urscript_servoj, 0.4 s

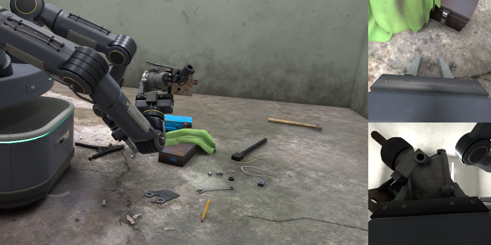R joints 17 104 27 53 -110 -101 18, 528 42 394, -1 67 74, -98 15 -16, 77. L joints 7 108 -51 90 -15 -62 -144, 435 368 23, 64 4 -77, 6 -100 0, 40. Torso joints 10. Camera 612 -1168 612, 1 96 -28, 100 2 9
servoj([0.3009, 1.8141, 0.4793, 0.9253, -1.9187, -1.7627, 0.3144]) # right
rq_move(76) # right
servoj([0.1227, 1.8789, -0.8907, 1.5674, -0.2569, -1.0852, -2.5217]) # left
rq_move(163) # left
set_torso([0.010])

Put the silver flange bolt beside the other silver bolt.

servoj([0.2923, 1.8052, 0.4800, 0.9211, -1.9269, -1.7670, 0.3015]) # right
rq_move(99) # right
servoj([0.1132, 1.8663, -0.8928, 1.5992, -0.2609, -1.1030, -2.5211]) # left
